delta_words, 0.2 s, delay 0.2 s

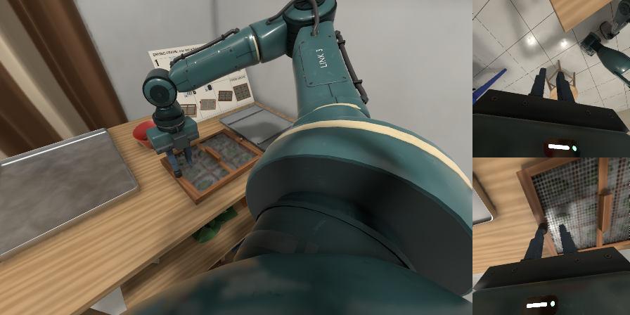R -153 344 362, 0 100 0, 77 0 63, 32. L -474 301 -150, 1 100 -1, 100 -1 -10, 22. Base. Head -56 42. Camera 412, 0 67 74, 100 0 0

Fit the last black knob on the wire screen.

R right 88 up 2 away 47 tipaway 0 L right 0 B500500500
